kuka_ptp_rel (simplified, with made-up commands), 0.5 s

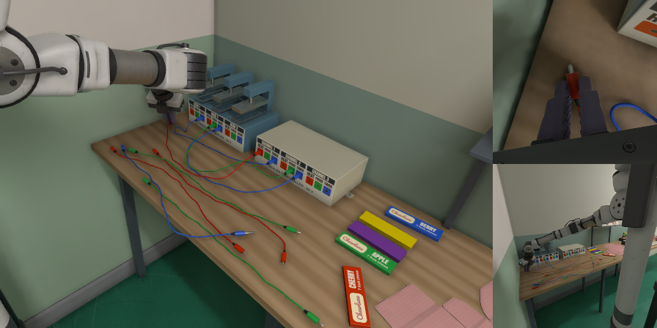R joints 0 75 -105 70 64 -56 48, 780 393 20, 30 20 -93, 54 -84 0, 10. Torso joints 680. Base. Camera 152 -550 631, 61 55 -58, 70 -71 6

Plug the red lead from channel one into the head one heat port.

PTP_REL {A1 1.51, A2 3.82, A3 1.66, A4 4.37, A5 0.03, A6 -5.91, A7 9.71}
GRIP(0.1)
